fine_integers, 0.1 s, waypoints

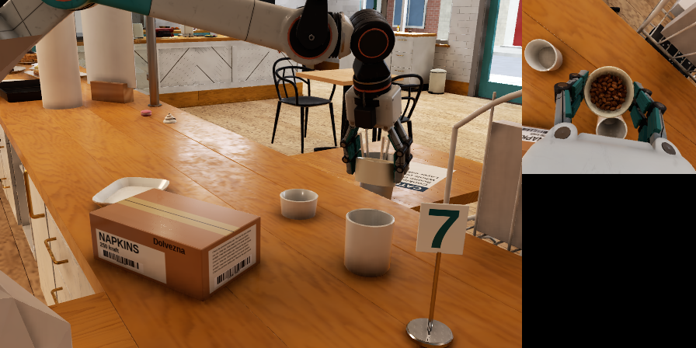R 794 -373 1075, 29 13 -95, 42 -91 0, 80. Camera 122 -1068 1362, 49 82 -31, 86 -51 1
79432,-37300,107465,-29632,-6561,-4782,8041

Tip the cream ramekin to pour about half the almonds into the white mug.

75753,-40553,112724,-29523,-8748,-2692,4819
